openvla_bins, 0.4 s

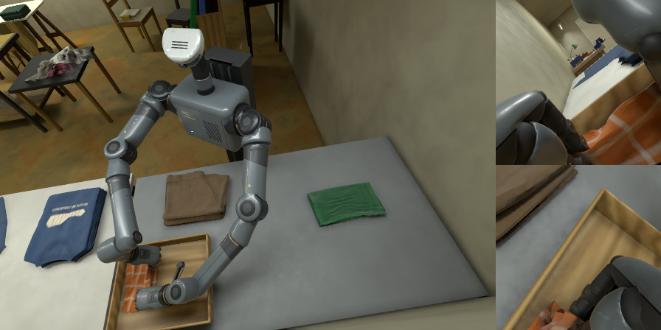R -398 380 929, -29 55 78, 96 10 28, 0, tips 15 35 123, 24 50 125, 6 52 125, -13 49 121. L -377 500 845, -35 59 73, 92 9 38, 0, tips 17 -36 123, 24 -51 125, 6 -49 125, -13 -47 120. Base. Camera 999, -10 -56 -82

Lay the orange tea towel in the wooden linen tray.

139 133 138 128 132 125 1 128 128 128 128 128 128 128 128 128 128 128 128 139 133 138 129 131 126 0 128 128 128 128 128 128 128 128 128 128 128 128 128 128 128
